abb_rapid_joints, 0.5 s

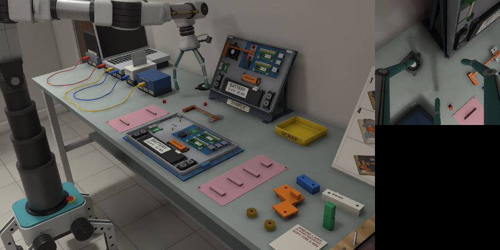R joints 80 42 -90 61 -105 85 -5, 640 -349 48, -2 -21 -98, -90 -43 11, 144, tips 0 -78 200, 68 39 200, -68 39 200. Torso joints 428. Base. Camera -231 -1670 680, 46 76 -46, 83 -56 -8
MoveAbsJ [80.1,41.7,-90.1,61.5,-104.8,85.3,-4.6], vmax, fine, tool0;
g_MoveTo 144.0;
Set_thumb [0.0,-77.7,199.9];
Set_index [68.1,39.2,199.9];
Set_middle [-68.4,39.5,200.1];
Set_torso [427.7];
Set_base [0.0,0.0,0.0];

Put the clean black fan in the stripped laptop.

MoveAbsJ [79.3,39.6,-88.5,58.4,-102.9,84.5,-2.1], vmax, fine, tool0;
g_MoveTo 126.6;
Set_thumb [0.0,-69.8,199.9];
Set_index [60.8,34.7,199.8];
Set_middle [-58.0,33.0,200.0];
Set_base [0.0,0.1,0.0];
